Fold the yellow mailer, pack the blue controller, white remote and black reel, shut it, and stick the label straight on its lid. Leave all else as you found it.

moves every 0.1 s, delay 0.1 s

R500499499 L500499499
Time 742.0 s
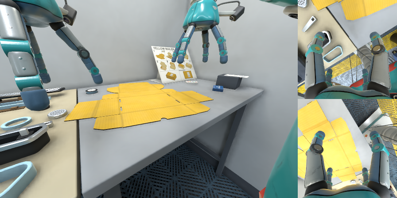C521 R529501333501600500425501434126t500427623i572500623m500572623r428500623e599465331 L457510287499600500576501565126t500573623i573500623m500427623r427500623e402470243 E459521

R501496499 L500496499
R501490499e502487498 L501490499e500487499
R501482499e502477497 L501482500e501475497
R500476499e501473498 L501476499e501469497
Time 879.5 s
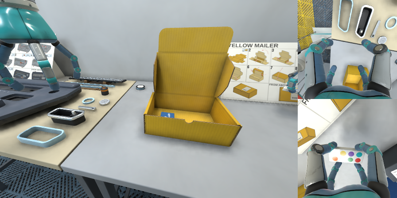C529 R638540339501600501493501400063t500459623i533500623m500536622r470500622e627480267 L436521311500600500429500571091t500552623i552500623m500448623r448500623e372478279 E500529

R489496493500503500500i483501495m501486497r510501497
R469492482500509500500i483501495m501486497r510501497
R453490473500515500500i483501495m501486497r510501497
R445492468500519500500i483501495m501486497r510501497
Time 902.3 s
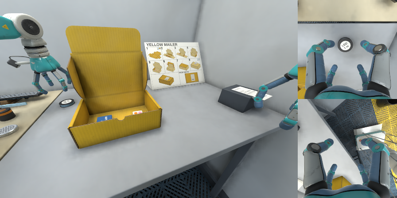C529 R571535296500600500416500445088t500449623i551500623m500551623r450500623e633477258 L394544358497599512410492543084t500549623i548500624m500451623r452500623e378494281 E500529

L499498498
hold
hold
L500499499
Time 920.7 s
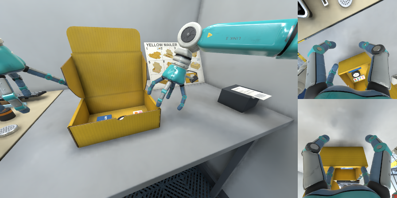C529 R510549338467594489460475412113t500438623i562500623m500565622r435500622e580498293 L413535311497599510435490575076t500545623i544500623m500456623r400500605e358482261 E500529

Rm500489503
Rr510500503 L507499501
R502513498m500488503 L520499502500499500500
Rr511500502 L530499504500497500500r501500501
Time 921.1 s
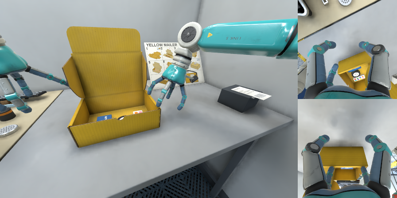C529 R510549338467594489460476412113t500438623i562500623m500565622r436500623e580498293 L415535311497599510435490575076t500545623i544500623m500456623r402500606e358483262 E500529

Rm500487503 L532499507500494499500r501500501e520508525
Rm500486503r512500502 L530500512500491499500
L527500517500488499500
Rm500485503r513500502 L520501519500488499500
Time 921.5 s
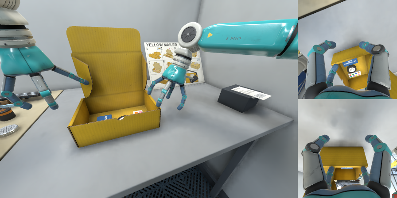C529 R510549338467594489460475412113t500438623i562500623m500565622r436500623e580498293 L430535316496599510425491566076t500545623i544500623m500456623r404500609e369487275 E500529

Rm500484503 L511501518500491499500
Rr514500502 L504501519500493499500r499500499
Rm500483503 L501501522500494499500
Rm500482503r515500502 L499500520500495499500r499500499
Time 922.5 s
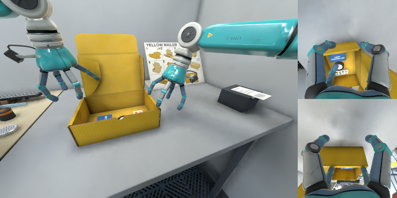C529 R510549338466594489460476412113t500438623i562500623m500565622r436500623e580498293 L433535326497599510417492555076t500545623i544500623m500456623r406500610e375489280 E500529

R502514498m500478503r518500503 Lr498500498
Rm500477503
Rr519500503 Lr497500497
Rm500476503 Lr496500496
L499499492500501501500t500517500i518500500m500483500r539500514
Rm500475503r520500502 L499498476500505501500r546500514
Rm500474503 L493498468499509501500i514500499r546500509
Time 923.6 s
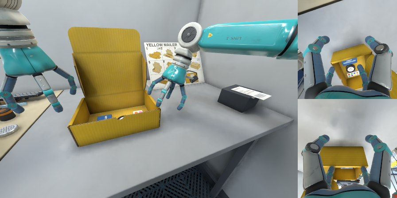C529 R510549338466593489460475412113t500438623i562500623m500565622r436500623e580498293 L424534311497599510428491568109t500561623i562500623m500439623r447500624e362485266 E500529

R502493497m500471502r522500502 L480499476500497500500
R507480500 L494499479499495499500
R513468501m500491500r500500501 L499499479499494499500
R512470500m500515499r486500499 L499499482500495500500
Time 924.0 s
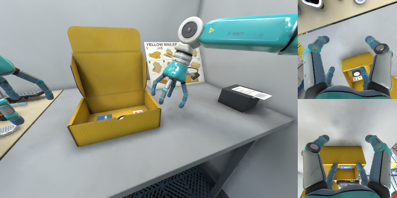C529 R512543337470595489459477412088t500438623i562500623m500539625r456500625e582493293 L416534300497599510425491566109t500562623i562500623m500439623r439500624e355481257 E500529

R506484499m500521498r484500498 L499499490
Rm500518498r488500498
hold
Rm500505499
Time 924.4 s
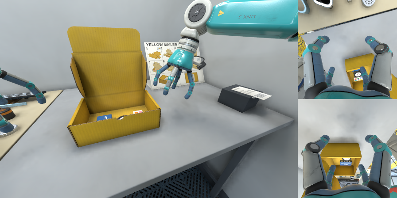C529 R515538337471595490459478412105t500438623i562500623m500557624r441500624e584491294 L416534297496599510423491563109t500562623i562500623m500439623r439500624e355481256 E500529

hold
hold
Rm500501500 L500499498
hold
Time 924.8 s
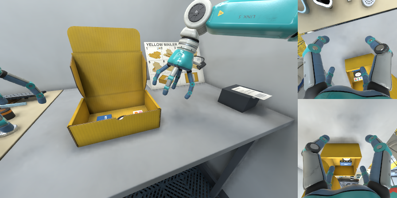C529 R515538337471595490459478412109t500439623i562500623m500561623r438500623e584491294 L416535297496599510423491563109t500562623i562500623m500439623r439500624e355481256 E500529

hold
hold
hold
R496485482509501495500t500509500i491500500m500491500r508500500 L502500503500498496500
R491471464517502489500t500512500i488500500m500487500r512500500 L505501507500496493500
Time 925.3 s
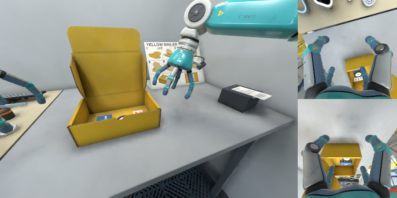C529 R515538337472595491458479411110t500439623i561500623m500562623r439500623e585490294 L416535297497599510423492563109t500562623i562500623m500439623r439500624e355481255 E500529

R484465457521502488500t500511500i488500500m500488500r512500500 L505501508500495491500
R476467461521503489500t500506500i488500500m500488500r512500500 L505502509499495491500
R463470473519502493500t500504500i495500500m500495500r510500500 L506503511499494490500
R449474488515501498500t500504500i495500500m500495500r505500500 L506503511499494489500e499503497
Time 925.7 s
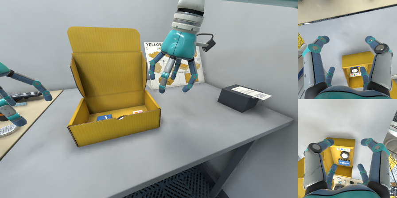C529 R506523321488597523455515412082t500451623i547500623m500547623r453500623e581479297 L419536301509599509418503557109t500562623i562500623m500439623r439500624e354483255 E500529

R440478499512501501500t500506500i496500500m500496500r504500500 L506503510499494490500e499501498
R436479504511500503500t500498500i494500500m500494500r505500499 L506503510500494490500e500505498
R442475510512500504500t500509499i480500497m500480497r519500497 L509504510500494491500
R452465516515500506500t500503500i497500500m500497500r503500500 L512505511500495492500
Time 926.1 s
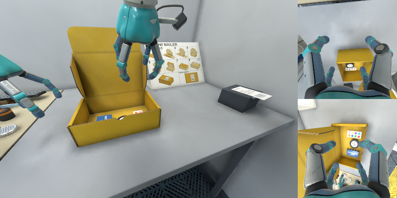C529 R481514322487591540454530417074t500454623i541500623m500541623r460500623e557472298 L422538306524597509414516549109t500562623i562500623m500439623r439500624e355485254 E500529

R466456524518500507500t500513498i489500498m500489498r510500498 L516507512500497495500
R479449530520500507500t500499500i509500501m500509501r491500501 L519509511500499498500
R489457525517500506500 L516507509
R496477512 L508503504
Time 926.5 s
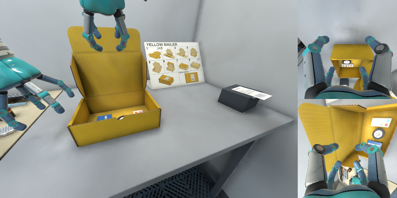C529 R468497332480578560450545426056t500464622i533500622m500533622r467500622e550465297 L428541310529595510414522546109t500562623i562500623m500439623r439500624e358490258 E500529

R500494502503500501500
hold
R500499499
R498497506499500500500t500505500i495500500m500495500r505500500 L501502499
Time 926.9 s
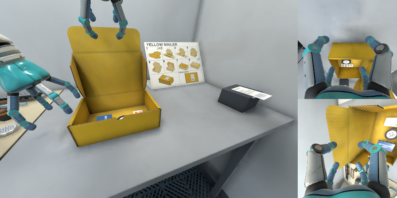C529 R467492336478572566449549429069t500459623i542500623m500541623r459500623e550463297 L430542312529595510414522546109t500562623i562500623m500439623r439500624e359491260 E500529

R494494518 L502506500
R491491527498500499500t500505500i495500500m500495500r505500500 L502510501
R490491528t500504500i495500500m500495500r505500500 L502511502500501500500
R492493521499500500500t500504500i495500500m500495500r505500500 L502509501
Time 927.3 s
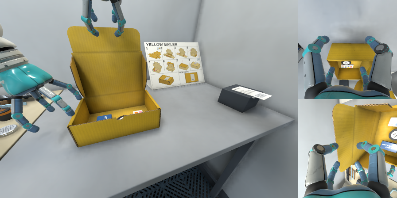C529 R464489344479574564449548428060t500464623i537500623m500537623r464500623e544461296 L431546312529595510414522546109t500562623i562500623m500439623r439500624e360494261 E500529

R496496512499500500500t500504500i495500500m500495500r505500500 L501506500
R499498506499500500500t500504500i495500500m500495500r505500500 L501505499
R500500503t500504500i495500500m500495500r505500500 L500505499
R499502501499500500500t500504500i495500500m500495500r505500500 L499504499
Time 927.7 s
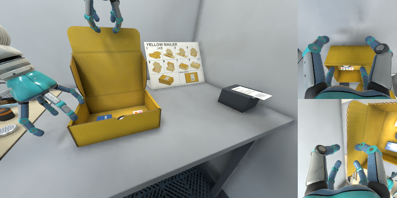C529 R463488349479575563450547427050t500468623i532500623m500532623r469500623e542461295 L431549313529595510414522546109t500562623i562500623m500439623r439500624e360495261 E500529

R499503500499500499500t500504500i495500500m500495500r505500500 L499504499
R499505500498500499500t500504500i495500500m500495500r505500500 L498505499r500500499
R500511500496500499500t500504500i495500500m500495500r505500500 L498506498
R500512499496500499500t500504500i495500500m500495500r505500500 L498504499
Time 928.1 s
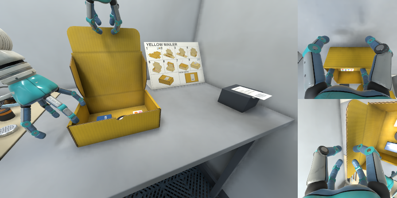C529 R462490350480576561450546426040t500473623i526500623m500526623r474500623e541461295 L431551313529595510414522547111t500562623i562500623m500438623r437500623e360496260 E500529

Rt500504500i495500500m500495500r505500500 L499501499
R501500497t500504500i495500500m500495500r505500500
R501499497501500500500t500504500i495500500m500495500r505500500 L500499499r502500501
R501499498502500500500t500504500i495500500m500495500r505500500
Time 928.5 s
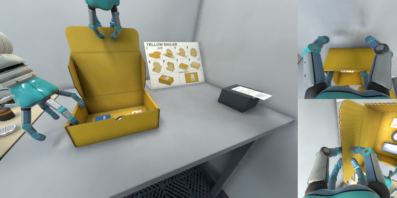C529 R462494350480579559450544425029t500478623i521500623m500520623r480500623e540463295 L431552312529595510414522547111t500562623i562500623m500438623r437500622e360497260 E500529

R500499498t500504500i495500500m500495500r505500500
R500499498501501501500t500504500i495500500m500495500r505500500
R501499498t500499500i500500499m500499500r505500500
R502500494505500501500t500504498i493500497m500493497r506500497 Lr502500501
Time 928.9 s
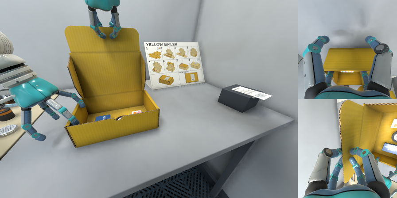C529 R463494349480577560450545426022t500481623i517500624m500516624r485500624e541463295 L431552312529595510414522546111t500562623i562500623m500438623r438500623e360497260 E500529

R504503487511500503500t500512494i483500491m500482490r516500490
R506506482514500505500t500519490i474500484m500473483r525500483
R507507481515500505500t500519489i475500483m500474482r526500482
R506510483515500505500t500516491i478500485m500478485 Lr502500500
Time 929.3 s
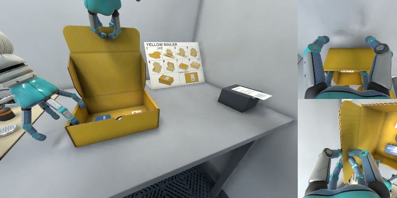C529 R464495345477568570448552432013t500485621i511500621m500511621r488500622e547465297 L431552312529595510414522547110t500562623i562500623m500438623r438500624e360497260 E500529

R505512485516500505500i481500487m500481487r526500482
R505515485516500506500t500512493m500483488r526500481 Lr500500499
R505517487515500505500
R504518489513501504500 Lr499500500
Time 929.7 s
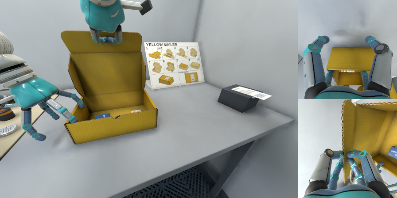C529 R466500337472546584443563447005t500489620i508500620m500507619r489500621e553473298 L431552312529595510414522546110t500562623i562500623m500439623r439500623e360497260 E500529

R503520491511501504500e499501500
R503521493509500503500e492480499
R502522495508500502500t500509495m499483488r522499484e482467495
R502523499506501501500t500508496m499483489r522500485e475468493
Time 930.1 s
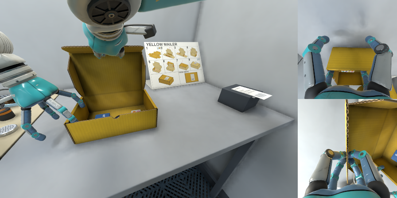C529 R467505334470531590440567456003t500491618i507500619m500507619r490500620e552470298 L431552312529595510414522546110t500562623i562500623m500439623r438500623e360497260 E500529

R500524502503501500500t500507496m499482488e473479492
R500521504501500499500t500509494i480500485m500480485e481489494 Lm500499499
Re491496497
Rm500478483
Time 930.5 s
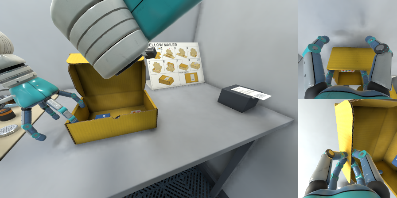C529 R467513334469522593437569463005t500492618i510500622m500510622r489500620e543461296 L431552312529595510414521546109t500562623i562500623m500439623r438500623e361497260 E500529

Lm500498500
hold
hold
L498492500500501500500
L496486501500503500500m500498500
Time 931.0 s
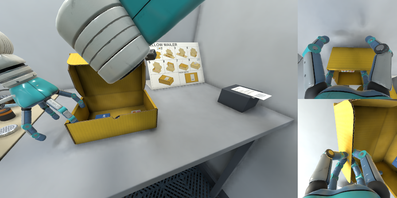C529 R467513334469521593437569463005t500492618i510500622m500510622r489500620e542460295 L431552312529595510414522546110t500562623i562500623m500439623r438500623e360497260 E500529

L496485502500503500500
L496489502500502500500m500499500
L494492502m500501500
L493495501
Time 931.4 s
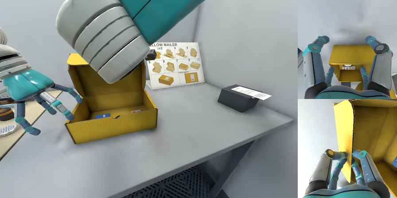C529 R467513334469521593437569463005t500492618i510500622m500510622r489500620e542460295 L429547313529595509416522549111t500562623i562500623m500437623r438500623e359494260 E500529

L494498501
L495500501
L496501500
L497503500
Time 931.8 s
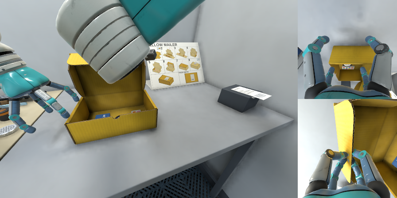C529 R467513334469521593437569463005t500492618i510500622m500510622r489500620e542460295 L426546313529595509416522549110t500562623i562500623m500438623r438500623e358493259 E500529

L498507500
L499510500
L499511500
L498511499
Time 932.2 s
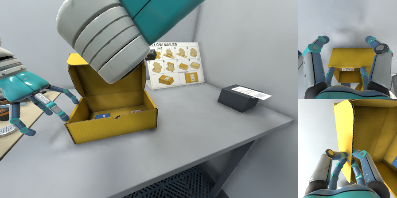C529 R467513334469521593437569463005t500492618i510500622m500510622r489500620e542460295 L426549313530595509416522549111t500562623i562500623m500437623r438500623e358494258 E500529

L498511499m500502501
hold
Lm500504502
Lm500505502
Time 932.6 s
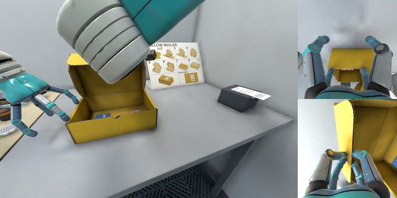C529 R467513334469521593437569463005t500492618i510500622m500510622r489500620e542460296 L425550314532594510416523550113t500562623i562500623m500435622r437500623e358494257 E500529

R500508501497501498500t500508495i479500484r522500486 Lm500506502r502500501
R498510500497503498500t500493505i495500497m500494497r506500499 Lm500507502
R495512499496504498500t500461511i533500508m500532507r470500509 Lr503500501
R495512499495503498500t500444508i559500502m500555503r443500505 Lm500508502
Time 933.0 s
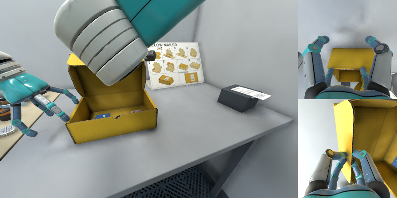C529 R467513334471521593437569465006t500491618i510500622m500511622r489500620e541461295 L425550314532594510416524550113t500562623i562500623m500435622r437500623e357494257 E500529

R495508500495501498500t500451500i559500498m500560497r440500499 Lm500509503
R498508503491500497500t500470494i538500494m500539494r450500488 Lr504500501
R499511506486500495500t500482493i516500495m500518495r479500493 Lm500510503
R498513508483500495500t500488495i505500498r496500498 Lm500511503
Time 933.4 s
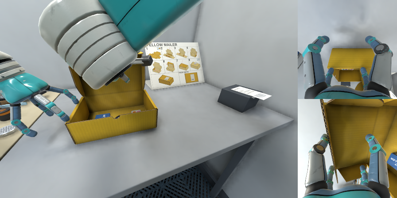C529 R466519334474532591438567459126t500430624i570500624m500570624r424500622e540463295 L425549313533594510417524550114t500562623i562500623m500435622r437500623e357494257 E500529

R498513510482500495500t500493497r506500502e504498501
R498511512483500496500t500498499e501496500 Lm500512503r505500502
R497509513485500496500t500503501r507500503e500499500 Lm500513503
R496510516488500497500t500506502r510500504e498504500
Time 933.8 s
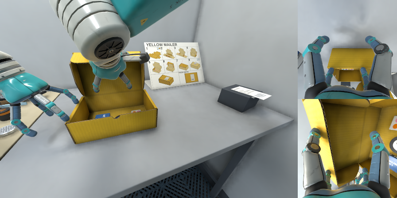C529 R465523337476551582442561446126t500418619i572500623m500573623r420500620e541461295 L425549313533594510417524550113t500562623i562500623m500435623r437500623e357494257 E500529

R495514519491500498500t500508504r512500506 Lm500514503r506500501
R496516515t500511506r515500507 Lr506500501
R498517509t500514507r517500508 Lm500515502
R499517504495500498500t500517508r519500508 Lr507500501
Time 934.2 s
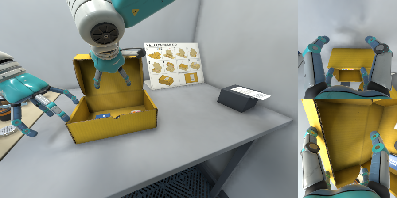C529 R463523344477558578443557441126t500416617i572500623m500573623r418500618e540462296 L425550314533594510416524549113t500562623i562500623m500435623r437500623e357494257 E500529

R500518502t500519508r521500508 Lm500516502
R500519500t500520509r523500509 Lm500516503
R501520498t500522509r524500509 Lm500516503r508500502
R501520495t500524510r526500510 Lm500517503
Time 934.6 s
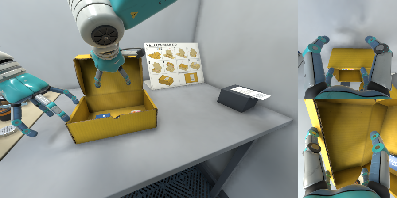C529 R463522346477557579443558442126t500418618i572500623m500573623r419500619e540462295 L425550314533594510416524549112t500562623i562500623m500436622r437500623e357494257 E500529

R502520492t500526510r528500510
R505519483494500499500t500528510r530500510 Lm500518503r508500502
R507516475t500529510r531500510
R507511476495500499500t500531509r532500509 Lm500518503r509500501
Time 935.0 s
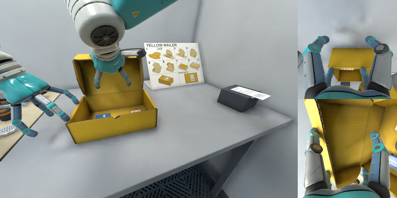C529 R463522342477556580443559443126t500419619i572500623m500573623r420500620e540462296 L425549314533594510416524549112t500562623i562500623m500436623r437500623e357494257 E500529

R506503483t500532509r533500509e504492500 Lm500519503
R504494488t500532508r532500508
R503487491494500498500r527500506 Lm500520503r509500502
R501482496492500498500r518500503
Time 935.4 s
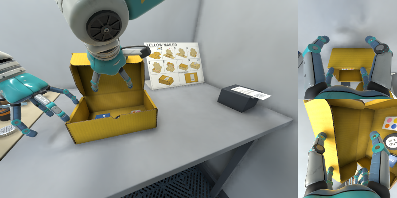C529 R466520333478557579443558442124t500435626i572500623m500573623r436500626e543458295 L425549313533594509416524549112t500562623i562500623m500436623r437500623e357494257 E500529

R499478501491500498500t500507500r507500501 Lm500521503
R498473506488500497500t500498499r498500499 Lr509500502
R497472510486500496500t500492499r492500499 Lm500522503
R495480518486500496500t500488498r488500498 Lr510500502
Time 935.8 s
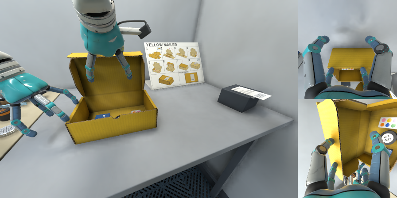C529 R466510333480569570445551434111t500448628i572500623m500573623r449500629e545450294 L425549313533594510417524550112t500562623i562500623m500436623r438500623e357494257 E500529

R493493523487499496500t500484497r483500496
R493505521488499497500t500486496r484500495 Lm500523503
R494513517489500497500t500490497
R497520511489500496500 Lm500524502
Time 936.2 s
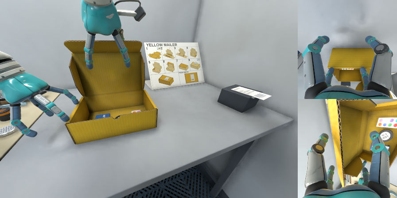C529 R464508340483581557448541426126t500432625i572500623m500573623r434500625e542452294 L425549313533594509417524550112t500562623i562500623m500436623r438500623e357494257 E500529

R500523502488500496500r497500499
R505515483490500497500
R510506466491500497500e512492502 Lm500524502
R512502459489500497500 Lm500524502r510500502
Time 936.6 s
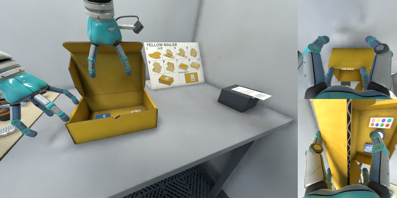C529 R464516339488590542449531420126t500427623i572500623m500573623r427500623e539458294 L425549313533594509417524550111t500562623i562500623m500437623r438500623e357494256 E500529

R512504460486500496500
R511507462483500495500
R510510465482500494500
R508513471481500494500
